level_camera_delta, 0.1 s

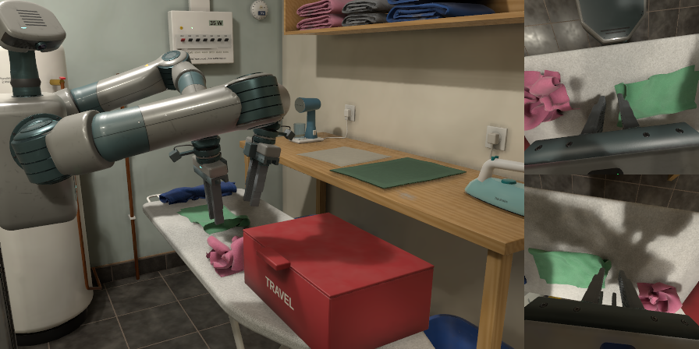R -36 401 1249, -22 97 -5, 45 5 -89, 33. L -131 434 1202, 7 99 12, -47 -8 88, 28. Base. Camera 1369, 0 25 97, 100 2 0

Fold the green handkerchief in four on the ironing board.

R500501498500500499500 L500494498499500499503 B500500500
